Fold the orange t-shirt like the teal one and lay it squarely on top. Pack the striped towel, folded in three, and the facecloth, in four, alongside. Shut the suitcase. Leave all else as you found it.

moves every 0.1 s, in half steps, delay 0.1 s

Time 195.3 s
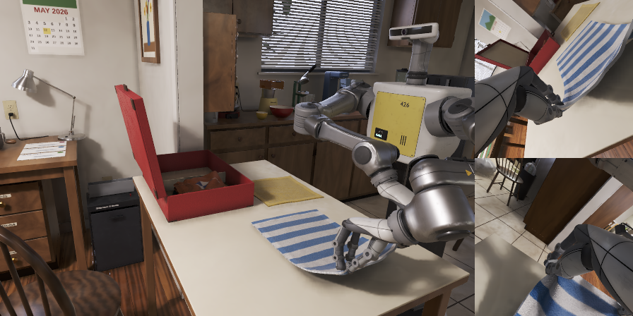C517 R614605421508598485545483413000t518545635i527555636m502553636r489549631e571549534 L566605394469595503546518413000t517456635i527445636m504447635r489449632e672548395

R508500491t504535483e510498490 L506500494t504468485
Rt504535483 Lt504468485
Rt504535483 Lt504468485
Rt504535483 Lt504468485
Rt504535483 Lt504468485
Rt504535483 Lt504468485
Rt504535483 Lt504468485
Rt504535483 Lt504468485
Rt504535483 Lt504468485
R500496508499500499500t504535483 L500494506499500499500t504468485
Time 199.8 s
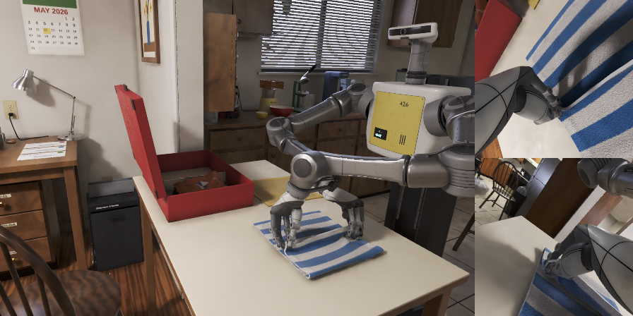C517 R596623459519591462542458420000t518545635i527555636m502553636r489549631e553573581 L542623442496588452542458420000t517457635i526446636m504447635r489449632e631553411

Rt504535483 Lt504467484
Rt504535483 Lt504467484
Rt504534484m503490494 Lt504468484
R503498500t503524489i495489495m504495496r500507501 Lt502477489i496513494m501503497r500495500
Rt499502497i498503499m504508499r500512501 Lt500497497i499496500m502490500r500486501
R504498498t497483499i499515500m503517499r500518501 Lt498513499i499489499m502484500r500483500
R506498497t497480500i499516499r500519500 L503498500t497517500i500483499m501486500
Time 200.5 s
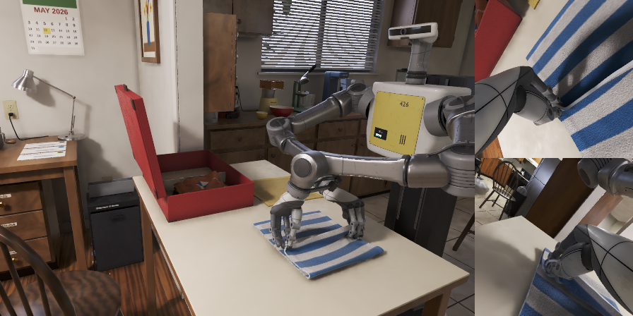C517 R597623459519591463542458420000t518546634i526559637m505557636r489555631e553573580 L542623442496588452542458420000t517456634i526443636m505444635r489443632e631553411

R506498497t497481500i499514499m501514500r500513500 Lt497518501i499484499m501487500r500492499
R506498497t499493500i499506499m500506500 Lt499507500i500491500m500493500r500493500
R504498496t500499500i500501500 Lt500501500r500495500
R504498496
R504498498t500501500
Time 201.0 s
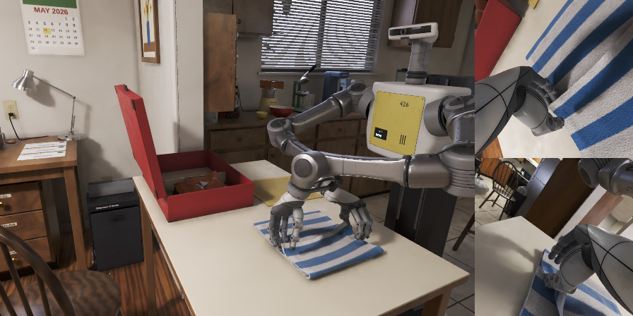C517 R597623457520591463542458420031t515526634i524574635m506574635r489574632e553573579 L542623441496588452542458420031t515473634i525426635m506426635r489426631e631553411

R504498498 L501498501
hold
hold
hold
R497492511t500498500i500503500m500503500r500503500 L499490510t500503500i500498500m500497500r500497500
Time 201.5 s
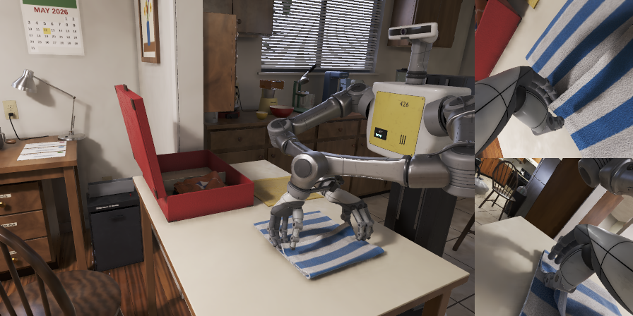C517 R598623456519591463542458420030t515527634i525574635m506574635r489574632e554574578 L542623441496588452542458420031t515473634i525426635m506426635r489426631e631553411

R492484520 L495484517
R488480527t500498500i500502500 L491480524i500498500
R488478530 L491480524
R488478530501500501500 L491478524
R489476531506500503500 L489478523503500500500
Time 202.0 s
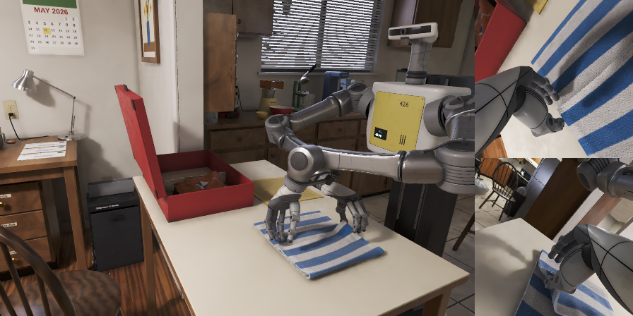C517 R595619462519591462542458420035t514525634i525577635m506577635r489577632e551571583 L540619446496587452542458420036t514475634i525424635m506423635r489423631e629552412

R488474533510500504500 L489476523507500498500
R484472534513500507500e478430509 L489474520510498498500
R485470536513500507500e479426508 L491474519513496498500e486488509
R484470537513498507500e483430509 L492476520514496497500
R483470539513498507500e486432512 L492474520514496497500
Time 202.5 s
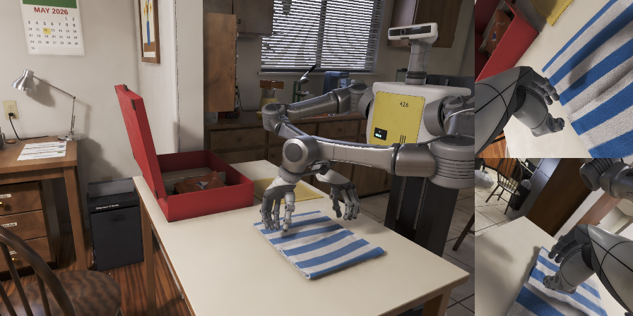C517 R591612470515595471543468416035t514525634i525577635m506577635r489577632e547558588 L537613451498591459543464417036t514475634i525424635m506423635r489423631e626550414

R483470539513500507500 L491474519514496497500
R483470541513500507500 L491472519514498497500
R483472541511500505500 L489472520514498497500
R483472541511500505500 L489472520514498500500
R483472541511500505500 L492472523513498504500
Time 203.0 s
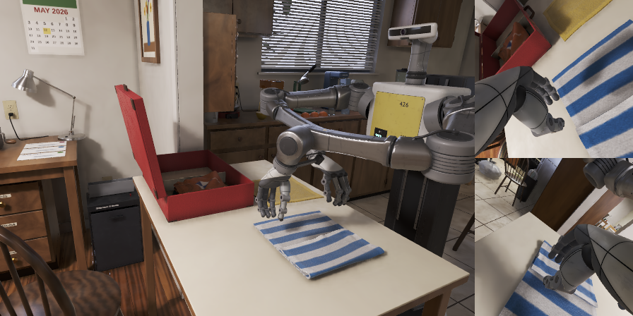C517 R585605481509598482545479413035t514525634i525577635m506577635r489577632e544543593 L534607456502596471544473414036t514475634i525424635m506423635r489423631e623548416

R484474540511500505500 L495472523513498507500
R485476539510500504500 L496472521513500507500
R484476537510500504500 L498472520513500507500
R485476539510500504500 L499474521513500507500
R487478537509498505500e505456515 L499474521511500505500
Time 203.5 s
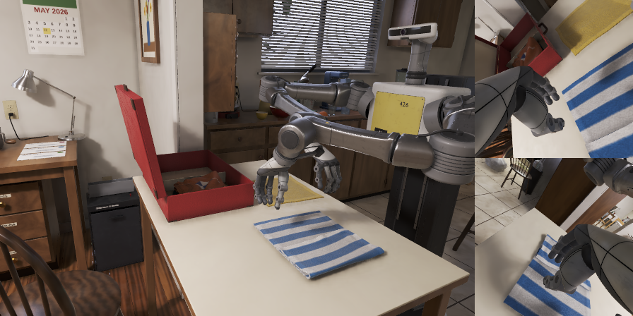C517 R580598492505599491546489412035t514525634i525577635m506577635r489577632e544530600 L532600462497598483546486412036t514475634i525424635m506423635r489423631e624548415

R487480534509498505500e505462515 L502476521511500505500
R487482531509500505500e505470515 L501478520510500507500
R489482529509500503500 L502480518509500505500
R491484527509500503500 L502480518509500505500
R492486523506500503500 L500482517507500504500
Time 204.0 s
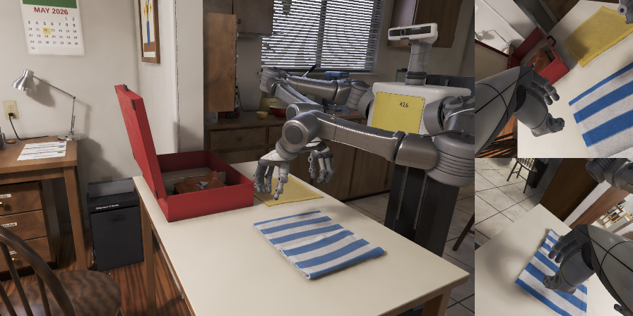C517 R576594500501600498546498411035t514525634i525577635m506577635r489577632e545521605 L532594468492599492546497411036t514475634i525424635m506423635r489423631e625548414

R496492516 L502488510504500501500
hold
R501500501 L501498501
hold
hold
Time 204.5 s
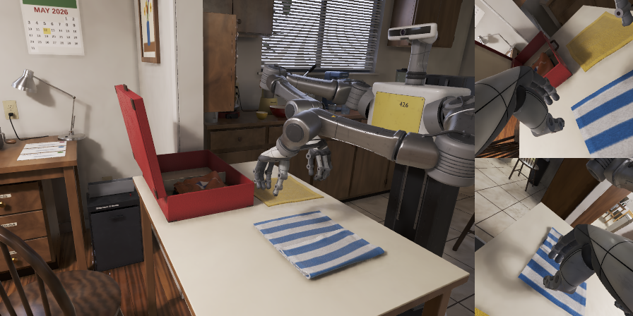C517 R575593503500600500546500411035t514525634i525577635m506577635r489577632e546518608 L532592469491599495546500411036t514475634i525424635m506423635r489423631e626548414

hold
hold
R504500501 L503500500
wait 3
R503510503 L499510510
R503522503 L496522516501500499500
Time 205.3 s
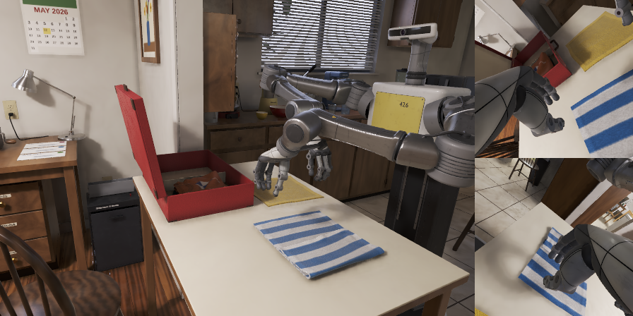C517 R575593503500600500546500411035t514525634i525577635m506577635r489577632e546518607 L532593469491599495546500411036t514475634i525424635m506423635r489423631e626548414

R503532503 L492532520501500496500
R503536503497500500500 L489536520
R504542504 L489542526501500496500e479518522
R504546507497500500500 L489544526501500496500
R504548504 L489546526501500496500
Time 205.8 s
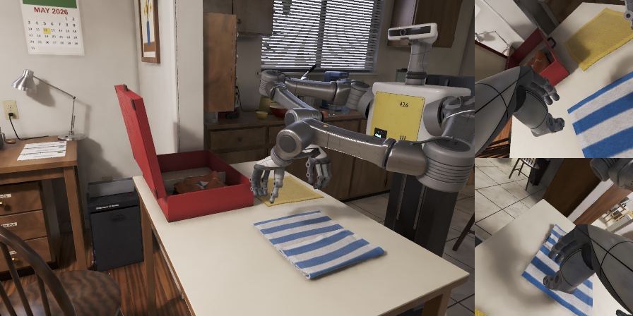C517 R575602503500600499546499411035t514525634i525577635m506577635r489577632e545525607 L529602474494600496546499411036t514475634i525424635m506423635r489423631e622553417

R504548504497500497500 L488548524501500496500
R503548503497500497500 L489546523501500496500
R503546503496500499500e497536500 L492544520501500496500
R503540503 L495540514501500496500
R503536503497500500500 L496536513503500497500
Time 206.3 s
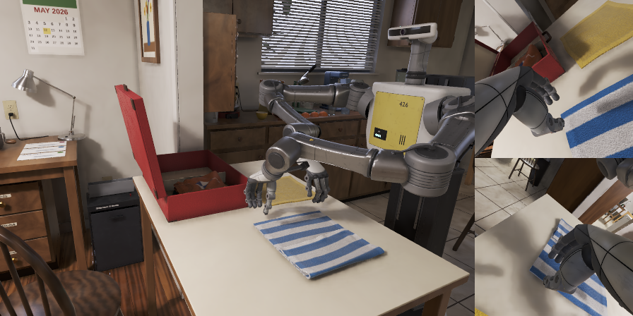C517 R576615504502600497546496412035t514525634i525577635m506577635r489577632e544536608 L526614480499600497546498411036t514475634i525424635m506423635r489423631e617559424

R503534503 L497532509501500499500
R503530500 L500530506
R503524500 L502524504
R503520500 L502520504
R501518501 L500516503
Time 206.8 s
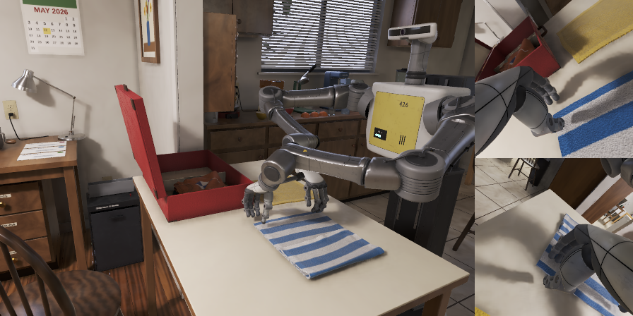C517 R576623504502600495546495412035t514525634i525577635m506577635r489577632e544543608 L525623482501600498546498411036t514475634i525424635m506423635r489423631e615564427

R501514501 L501514501
R501510501 L501510501
R501506501 L501506501
R501506501
hold
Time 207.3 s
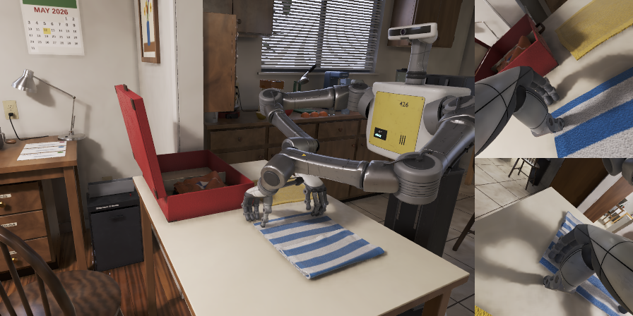C517 R576626504502600495546495412035t514525634i525577635m506577635r489577632e544545608 L525627483500600498546498411036t514476634i525424635m506423635r489423631e615566429

hold
R504506498t501503500i500497500m500497500r500496500 L503502497t500497500i500503500m500503500r500504500
R504506496t501505500i500495500m500495500r500494500 L504502496t501496500i500504500m500504500r500505500
R504506496503500500500t501505500i500495500m500495500r500494500 L506504494i500504500m500504500r500505500
R504506496t501505500i500495500m500495500r500494500 L506504494t501497500i500504500m500504500r500505500
R506506497t501505500i500495500m500495500r500494500 L506502494503500500500i500504500m500504500r500505500
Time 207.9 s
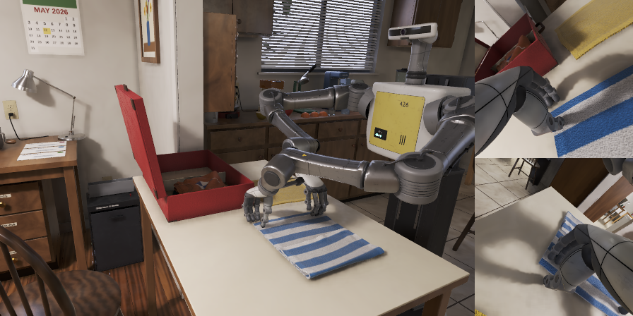C517 R576626503502600496546495412029t515527634i525573635m506573635r489571632e544545606 L525627482500600498546498411030t515473634i525427635m506427635r489427631e615566428

R506506497t501504500i500495500m500496500r500494500 L507502496t500498501i500504500m500504500r500505500
R506506497501500501500t501504500i500495500m500495500r500494499 L506504497i500504500m500504500r500505500
R506506497t501504500i500495500m500496500r500494499 L506504497t500498501i500504500m500504500r500505500
R504506498t501505500i500495500m500496500r500494500 L506504494t500497500i500505500m500504500r500505500
R504506498504500501500t501505500i500495500m500496500 L506504494t500497500i500505500m500504500r500505500
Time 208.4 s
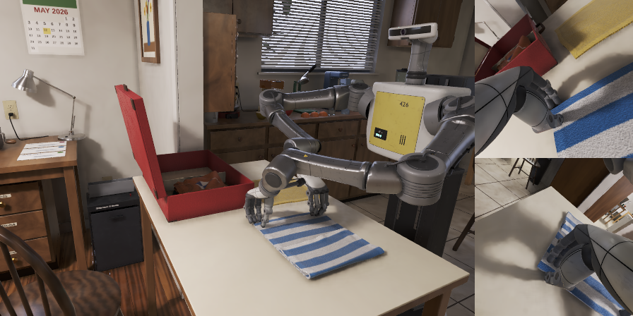C517 R577626502502600496547496412016t516533634i525566635m506565635r489562631e544546605 L526627481500600499546499411018t516467634i525433635m506433635r489435631e616566427

R504506498t501505500i500495500m500496500r500495500 L507504496501500501500t500497500i500505500m500504500r500505500
R506508497t501505500i500501500m500496500r500494500 L507504496t500498501i500505500m500504500r500505500
R504508498t501505500m500496500r500494500 L507504496t500498501i500506500m500504500r500506500
R504506498t501506500m500496501 L506504497t500498501i500506500m500505500r500506500
R503506500501500501500t501507500m500496501 Lt500497500i499508499m500505500r500505500
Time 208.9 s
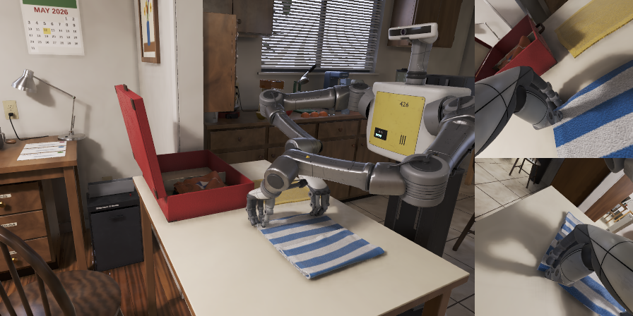C517 R578626501501600498547497412006t516538635i524561635m506560635r489554632e544546603 L527626479499600499546499411006t517461634i525439636m506439635r489443632e618566426

Rt501503499m500495500 Lt501495500i499508498m500505500
Rt501510497i500498500m500498499r500503500 L503506497i499504499m500506500
Rt503523492i499491497m500494497r500502500 Lt500499500m500507499
R501508501t504533486i498485494m500491495 Lt501493498i498506498m500504498
Rt504534484i498486494 Lt502480493i497513495m500507496
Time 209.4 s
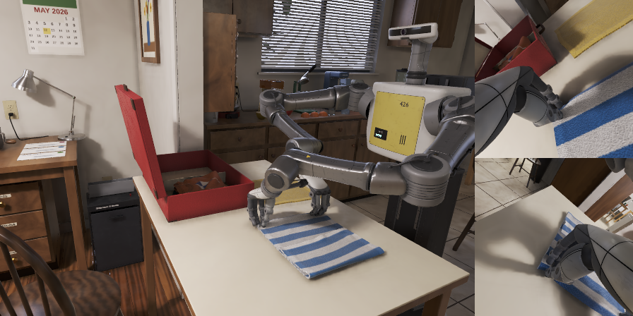C517 R578626500501600498547498412001t517541635i524560634m506558635r489554632e544546602 L527626479499600499546500411002t517461635i526443637m507443637r489448632e618566426

Rt504533484 Lt504469487i496519492m499509494
R503502500503502500500t504532485 L504500496503498500500t504465484i495520491m499511494
R504492498504502501500t504532485 L506492494t504466484
R506484494504500501500t504532485 L505482491504500501500t504468485e501490493
R507476493503500503500t504532485m498489495 L505474491t504469485
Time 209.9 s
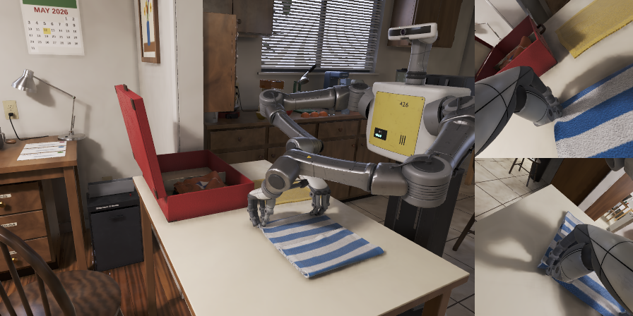C517 R578626500500600499546499411000t517543635i524558634m508559635r489554632e544546602 L527626478500600500547500411000t517457634i523451634m507443636r489448632e619566425

R508472491504500504500t504532485 L507470493503500503500t504469485i496513493
R510472493506500503500t504531485 L506472494503500503500t504469485i496514493
R507474493506500503500t504531485 L506474494504500501500t504469485
R506476494t504531485 L506476494t504469485
R504484496501500501500t504531485 L504482496501500501500t504469485
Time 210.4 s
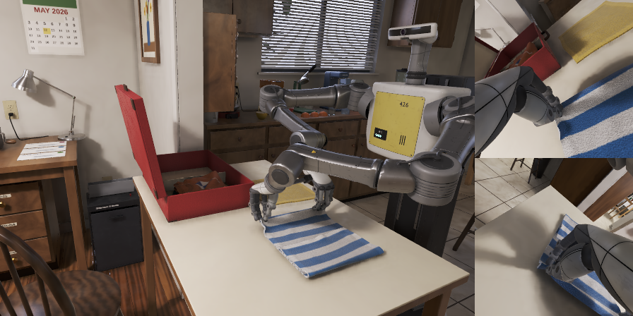C517 R579619498498600504546504411000t518544634i525558634m506558635r489554632e544540598 L528619476498600504546504411000t517457634i524449635m507443636r489448632e621563422

R503492500t504531485 L501490499t504469485
Rt504531485 Lt504469485
Rt504531485 Lt504469485
Rt504531485 Lt504469485
R504494498503500500500t504531485 L503492497501500501500t504469485
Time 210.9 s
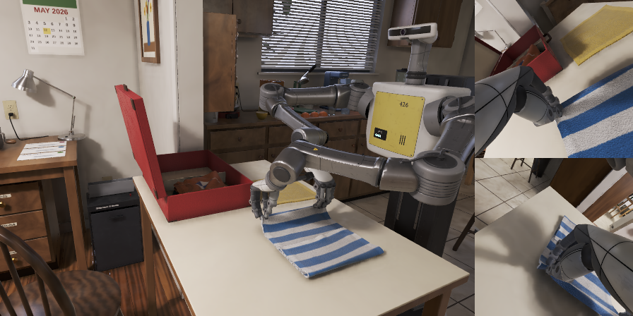C517 R579617497497600504546505411000t518544634i525558634m506558635r489554632e544538597 L528617476497600504546505411000t517457634i523449635m507443636r489448632e621562421

R507484493t504531485 L507482490t504469485
R509478484503500503500t504531485 L511476483503500503500t504469485
R511476483503500503500t504531485 L512472481504500501500t504469485
R512476481506500503500t504531485e502474469 L512472478504500501500t504469485
R512476481506500503500t504531485e505474463 L514472477504500501500t504469485
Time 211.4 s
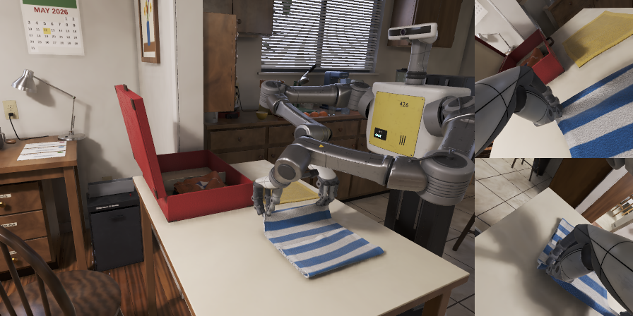C517 R581613494496600507546508411000t518544634i525558634m506558635r489554632e544535593 L530612472496600507546508412000t517457634i523449635m507442636r489448632e624561418

R514476477506500503500t504531485e505474463 L513474474506500503500t504469485
R515478476504500504500t504531485e506478462 L515474473506500503500t504469485
R516480474504500504500t504531485 L516476468504500504500t504469485
R516484471506500503500t504531485 L518478467506500503500t504469485
R516486468506500503500t504531485 L517480464506500503500t504469485
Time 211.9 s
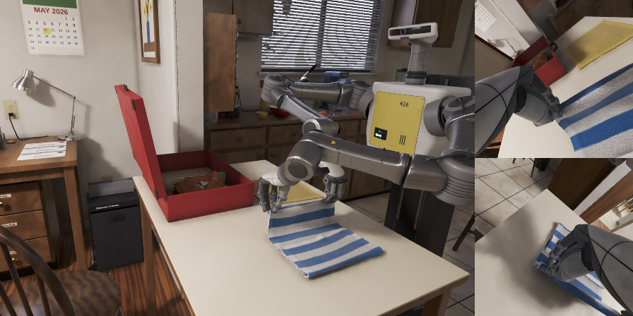C517 R584608487493599512545514412000t518544634i525558634m506558635r489554632e545528583 L534606464493599512546514412000t517457634i523449635m507442636r489448632e630559413

R518486467506500503500t504531485 L517482461506500503500t504469485
R520486464507500504500t504531485 L520484458506500503500t504469485
R520488461506500506500t504531485 L523484456507500504500t504469485e524496484
R520492461507500504500t504531485 L523488453507500504500t504469486
R520492461507500504500t504531485 L521490454507500504500t504469486
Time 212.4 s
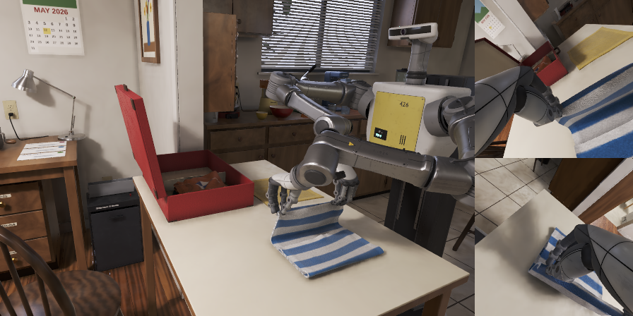C517 R588605477490598519545521413000t518544634i525558634m506558635r489554632e549524569 L539602453490598518545521413000t517457634i523449635m507442636r489448632e638558408

R519496463507500504500t504531485 L520496456509500503500t504469486
R519502463507500504500t504531485 L522504457509500503500t504469485i497516492
R519508463507500504500t504531485 L520508456509500505500t504469485
R520512461507500504500t504531485e532500440 L523514456509500505500t504469485
R519516463507500507500t504531485e534504441 L522520457507500504500t504469486
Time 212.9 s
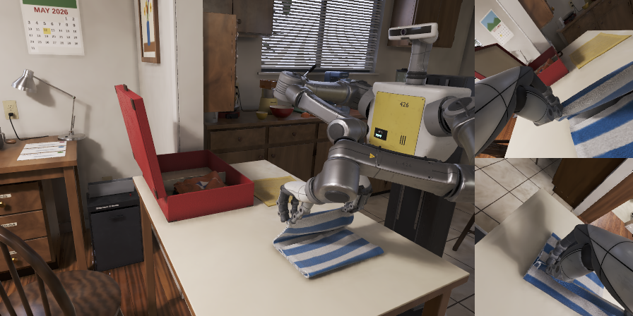C517 R593606467487596526544529415000t518544634i525558634m506558635r489554632e555524554 L544602441486596526544529415000t517457634i524449635m507442637r489448632e645560405

R519518466507500507500t504531485 L520522458507500504500t504469486
R518520470507500504500t504531485 L519524463509500503500t504469486
R513520471507500504500t504531485 L516522466507500504500t504469485
R515520473506500506500t504531485 L516524468507500504500t504469485
R515520476506500506500t504531485 L516522471507500504500t504469485m499514493
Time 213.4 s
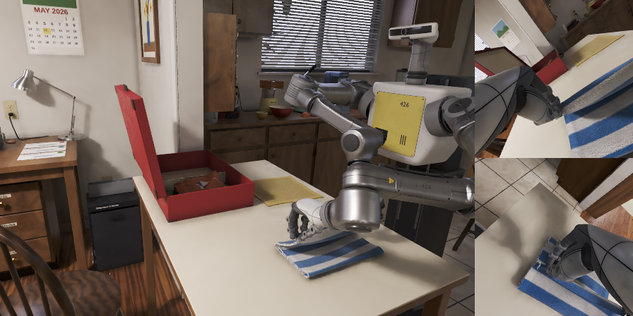C517 R597611458483593534543538418000t518544634i525558634m506558635r489554632e564526541 L548609430482593533543537418000t517456634i524449635m507442637r489448632e651565404

R514520477507500504500t504530485 L515524476506500503500t504469485e499512504
R512520478506500503500t504530485 L512526478506500503500t504469485
R511520483504500504500t504530485 L512526478506500503500t504469485
R509520484504500504500t504531485 L511524480506500503500t504469485
R508520486504500504500t504530485 L509522484504500504500t504469485
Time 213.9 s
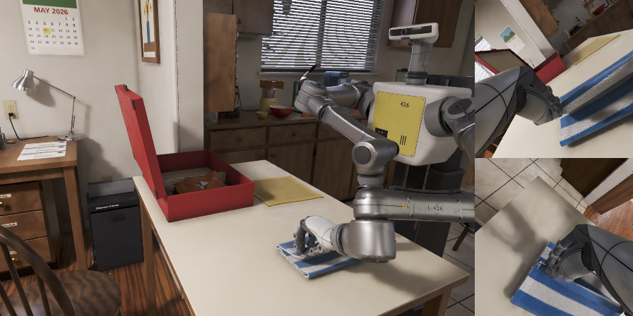C517 R599617451480590539541544420000t518545634i525558634m506557635r489554632e572531531 L552616423480590539542544420000t517456634i524449635m507442637r489448632e652569405

R510520487504500504500t504530485 L508522486504500504500t504469485
R508514491t504530485 L507516490t504469485
Rt504530485 Lt504470485
Rt504530485 L501498501t504470485
Rt504530485 Lt504470485
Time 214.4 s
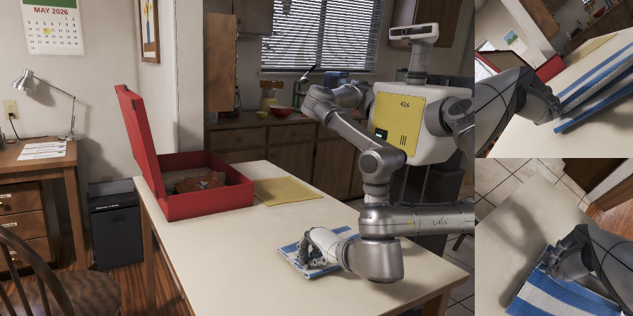C517 R601620449478588542540547422000t518545634i525558634m506557635r489554632e577534526 L553620420478588542541547422000t517456634i524449635m507442637r489448632e652573406

R502498504t504530485 Lt504470485
Rt504530485 Lt504470485
Rt504530485 Lt504469485
Rt504530485 Lt504469485
Rt504530485 Lt504469485
R502498504t504530485 Lt504470485
Rt504530485 Lt504470485
R500498503t504530485 Lt504469485
Rt504530485 Lt504469485
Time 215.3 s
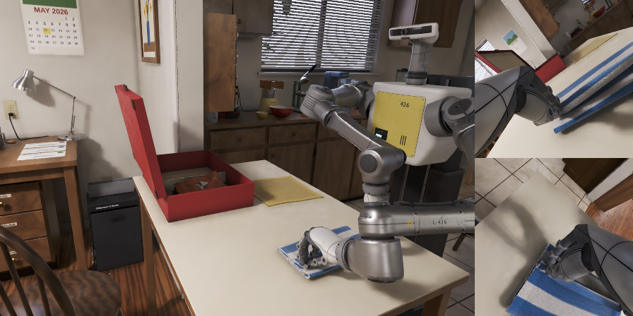C517 R601620449478588542540547422000t518545634i525558634m506557635r489554632e576534527 L553620420478588541541547422000t517456634i524449635m507442637r489448632e652573406

Rt504530485 Lt504469485
Rt504530485 Lt504470485
Rt504530485 Lt504470485
Rt503527487i498489495m500492496r500501500 Lt503473488i496514494m499512494r500499500
Rt501512494i499499499m500501499r500508500 Lt500488495i499501499m499502497r500492500
Rt498492499i500510501m501512500r500513500 Lt498509500i500485501m499489499r500484500
Rt497483500i500515501m500512500r500518501 Lt497516500i499482501m499489499r500482500
Rt497480501i500514501m500514500r500511500 Lt497520501i501480500m500486499r500489500
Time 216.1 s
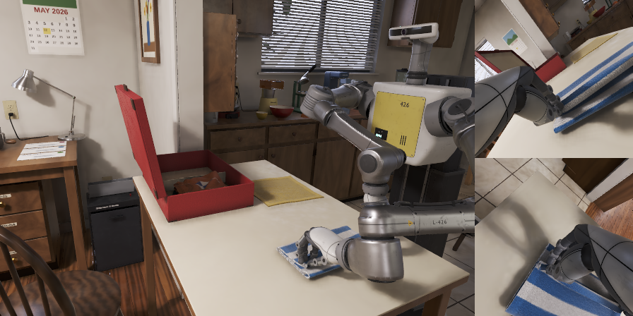C517 R601620449478588542540547422000t518545633i524562634m506562635r489561632e577534526 L553620420478588541541547422000t518456633i525445635m507438636r489440632e652573406

Rt498488501i500507501m500507501r500507499 L502498504t498511501i499488500m500492500r500492500
Rt499497500 Lt500503500i499495500m500496500
Rr500502500
Ri500499500 Lm500501500
hold
hold
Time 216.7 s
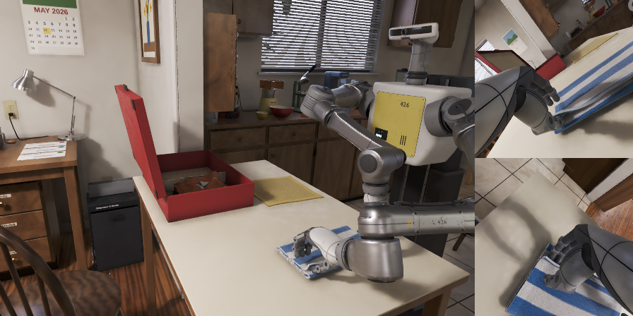C517 R601620449478588542540547422030t515528634i524574636m506574636r489575631e577534526 L553620420478588541541547422030t515473634i525426636m507426635r489426632e652573406

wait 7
R506496497t500497501i500503500m500503500r500503500 L506494497t500503500i500497500m500497500r500497500
R511492488 L508490491t499506500i500493500m500493500r500493500
R512490484t500498500 L508488488t499509500i500491500m500490500r500491500
R509486484 L508486488i500493500m500493500
R510482487 L508484488
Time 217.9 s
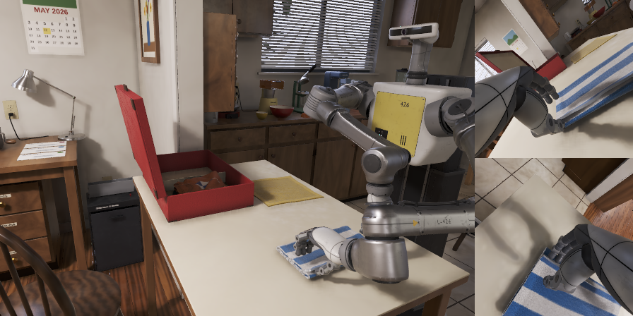C517 R602619446478588542540547422035t514525634i525576636m506577636r489577632e579534525 L554619418478588541541547422045t514480634i525419636m507418635r489418632e652572406

R507480490 L510480487
R504476496496500499500 L510476490497500497500
R503470500493500496500 L510470490493500496500
R502460507487500493500 L511460494487500493500e502466486
R500454511483500492500 L513452495483500492500e508456483
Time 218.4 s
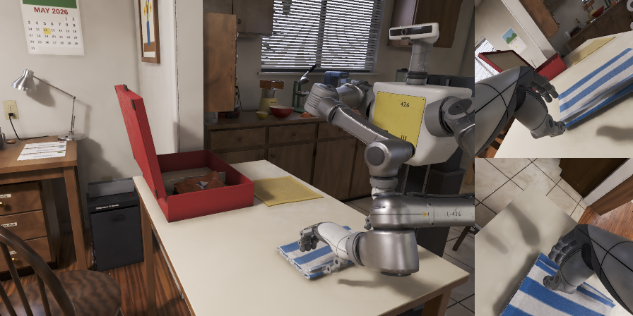C517 R604613443480590539541543420035t514525634i525577636m506577636r489578632e579532524 L556613414480590538542543420050t513482634i525416636m507416635r489416632e654569404

R498448517480500489500 L514448497480500489500
R498446520480500489500 L516452501480500489500
R498450523484504491500 L514460505483500492500
R498456526487508493500 L514472508487500493500
R494462533489510495500 L516478509490500493500
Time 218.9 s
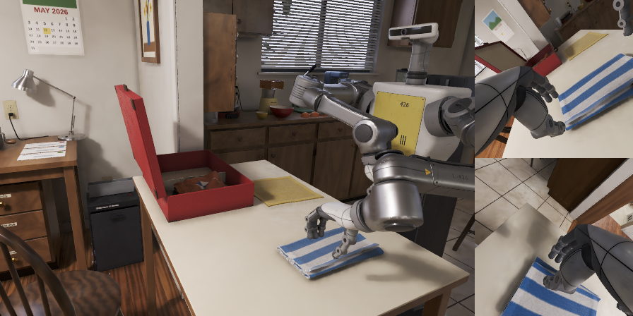C517 R603600447488597523543526413035t514525634i525577636m506577636r489578632e568526536 L560602413488597523545526414050t513482634i525416636m507416635r489416632e658557399

R488464541490512496500 L516480512491500495500
R482464551491512497500e458502562 L517482517490500496500
R477464559491512497500e457504569 L520484516490500496500
R476466566493512496500e458496576 L522486518493500496500
R474470571493512496500e462486580 L522486518493500496500
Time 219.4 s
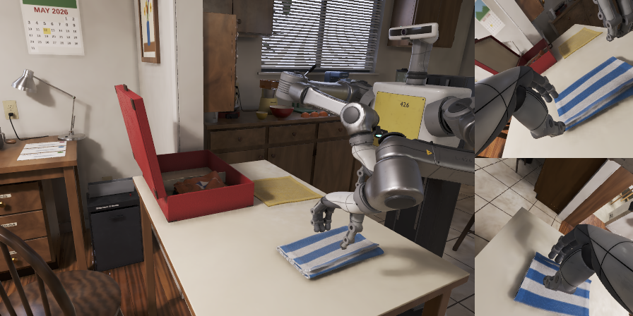C517 R599591459493599514534516407035t514525634i525577636m506577636r489578632e557523552 L565598415492599514546516413050t513482634i525416636m507416635r489416632e663552397

R469472576493512496500e464490587 L523490519493502496500
R467474582493512496500 L523490519493502496500
R465476583494512497500 L523490522493500496500
R465480586494510497500 L523490522493500496500
R465482586494510497500 L523492522493500496500
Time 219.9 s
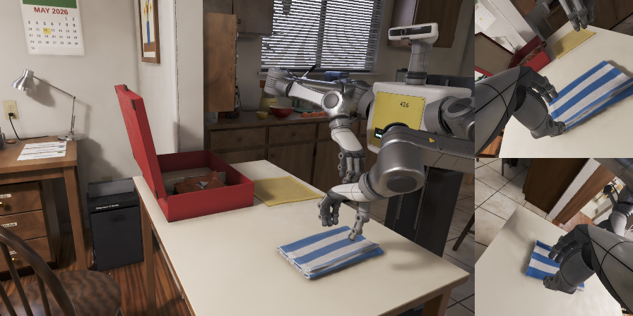C517 R590584479497600507523508403035t514525634i525577636m506577636r489578632e547521576 L571596420496600507546508412050t513482634i525416636m507416635r489416632e668548396

R465484586494510497500 L522494523494500497500
R465488583496508499500 L520496525494500497500
R467490579496508499500e501494598 L519496524494500497500e507488498
R468490574496508499500 L519496521496500496500e504488498
R472492567496506499500 L517496519497500497500
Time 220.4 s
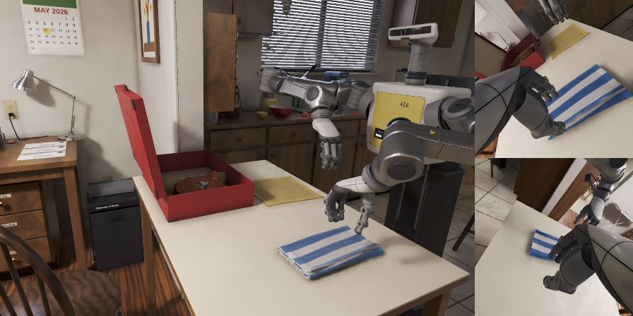C517 R581581500499600501515501401035t514525634i525577636m506577636r489578632e545521604 L576595425499600501546502411050t513482634i525416636m507416635r489416632e672545395

R484496543 L510498512
hold
hold
L501500501
hold
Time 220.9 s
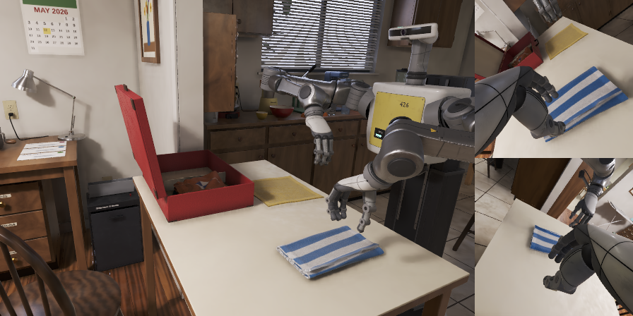C517 R578580507500600500513500401035t514525634i525577636m506577636r489578632e546521616 L578595427500600501546501411050t513482634i525416636m507416635r489416632e673544395

R502498504
L502496504
R500498503 L500496503
R500498503 L500496503
hold
